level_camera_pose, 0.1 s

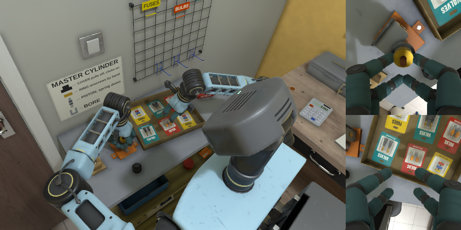R 62 774 657, -22 96 19, 65 0 76, 34, tips 18 -25 131, 19 25 131, -19 25 131, -19 -25 131. L -132 844 558, 0 100 0, 99 0 -17, 22, tips 18 19 131, 19 -20 131, -19 -6 126, -19 6 126. Base. Camera 933, 6 76 64, 100 -8 0
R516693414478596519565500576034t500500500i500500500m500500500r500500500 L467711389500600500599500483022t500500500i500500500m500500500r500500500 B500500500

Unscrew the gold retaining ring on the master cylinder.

R516693414478596519565500576033t500499500 L470711390500600501588499547007t500484494i500524490m500509496r500491496
